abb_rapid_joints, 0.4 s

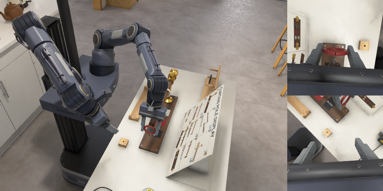R joints 27 -4 -9 108 15 63 -95, 358 -365 262, 32 39 -86, 77 -64 0, 90. L joints -36 72 18 47 -20 63 -40, 500 -268 161, 0 -34 -94, -100 1 -1, 55. Torso joints 578. Base. Camera 682 -939 1022, -22 69 -68, 94 33 3
T_ROB_R: MoveAbsJ [27.3,-3.8,-9.1,108.0,15.2,63.3,-95.3], vmax, fine, tool0;
T_ROB_R: g_MoveTo 89.8;
T_ROB_L: MoveAbsJ [-35.7,72.1,18.3,47.0,-19.8,63.1,-39.7], vmax, fine, tool0;
T_ROB_L: g_MoveTo 55.1;
Set_torso [578.3];
Set_base [0.0,0.0,0.0];

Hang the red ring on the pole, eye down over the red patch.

T_ROB_R: MoveAbsJ [27.3,-3.8,-9.2,108.0,15.2,63.3,-95.4], vmax, fine, tool0;
T_ROB_L: MoveAbsJ [-34.7,70.4,18.2,50.1,-19.8,61.8,-39.8], vmax, fine, tool0;
T_ROB_L: g_MoveTo 52.7;
